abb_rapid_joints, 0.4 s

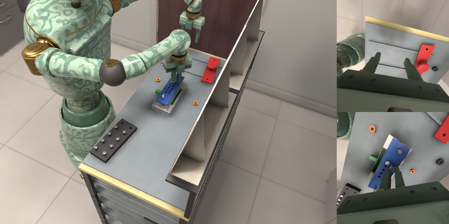R joints 109 1 -90 69 -119 113 -103, 538 37 118, 0 1 -100, 73 69 0, 12. L joints 99 62 -75 106 140 -129 0, 484 332 129, -1 -1 -100, 100 -1 -1, 65. Torso joints 251. Base. Camera 845 -808 984, -23 59 -77, 91 41 4
T_ROB_R: MoveAbsJ [109.2,1.3,-90.4,68.6,-119.3,112.7,-102.8], vmax, fine, tool0;
T_ROB_R: g_MoveTo 11.6;
T_ROB_L: MoveAbsJ [99.3,62.4,-74.6,105.6,139.9,-129.5,-0.4], vmax, fine, tool0;
T_ROB_L: g_MoveTo 65.4;
Set_torso [251.0];
Set_base [0.0,0.0,0.0];

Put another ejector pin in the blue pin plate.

T_ROB_R: MoveAbsJ [108.2,1.2,-90.7,68.8,-119.6,111.6,-102.2], vmax, fine, tool0;
T_ROB_R: g_MoveTo 8.8;
